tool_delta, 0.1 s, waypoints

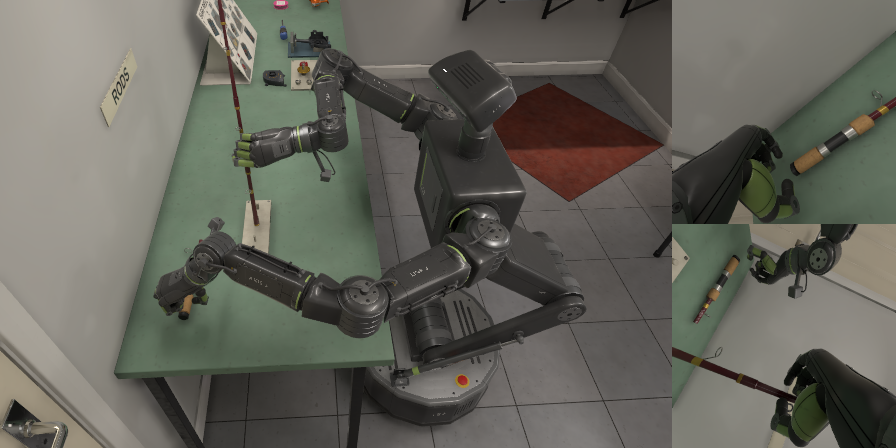R -218 676 870, -81 26 52, -56 -9 -82, 9, tips 17 30 106, 18 65 107, 6 43 74, -10 40 66, -22 39 59. L -330 887 584, 0 100 -1, 100 0 2, 19, tips 17 -23 107, 17 -70 107, 6 -43 74, -10 -40 66, -21 -39 60. Base. Camera 1741, 0 73 68, 100 -1 0

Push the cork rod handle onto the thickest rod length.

R499499502500500499493t500505500i500495500m500500500r500500500l500500500 L534495507500502500500t500500500i500500500m500500500r500500500l500500500 B500500500
